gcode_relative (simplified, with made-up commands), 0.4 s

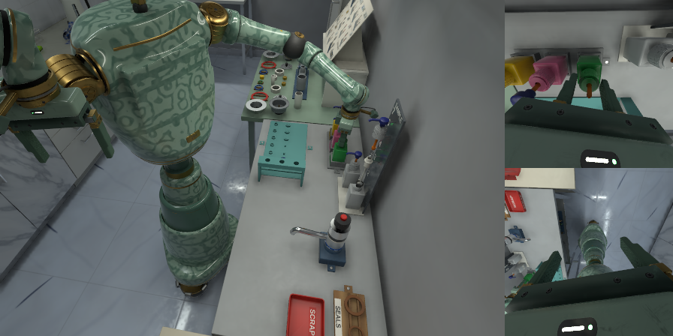R 279 -361 522, 0 0 -100, -72 -69 0, 110. L 503 449 126, 1 1 -100, 26 -97 -1, 42. Base. Camera 782 -453 880, -44 53 -72, 78 63 -1

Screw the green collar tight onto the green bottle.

T2 G91 G1 X0.0 Y0.4 Z-0.6 A0.0 B0.2 C0.2 S24.2
